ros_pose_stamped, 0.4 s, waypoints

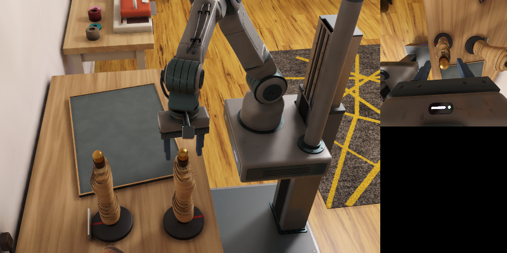R 374 381 298, 1 0 -100, 100 10 1, 66. Base. Camera 438 1070 1014, -9 -73 -67, -99 11 1
pose: {position: {x: 0.3741, y: 0.3810, z: 0.2979}, orientation: {x: 0.671, y: 0.741, z: 0.005, w: 0.002}}
gripper: {position: 0.0661}
base: {forward: 0.0000, left: 0.0000, turn_left: 0.000}

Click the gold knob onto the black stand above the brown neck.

pose: {position: {x: 0.3818, y: 0.3600, z: 0.3479}, orientation: {x: 0.670, y: 0.742, z: 0.001, w: 0.003}}
gripper: {position: 0.1100}
base: {forward: 0.0001, left: 0.0000, turn_left: 0.000}
